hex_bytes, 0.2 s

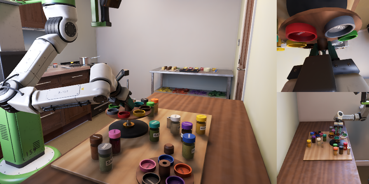R -47 255 796, 39 68 62, -85 0 53, 33. Base. Camera 386, 0 24 97, 100 1 0

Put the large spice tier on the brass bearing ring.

8B87F78A5800800800C05800800800
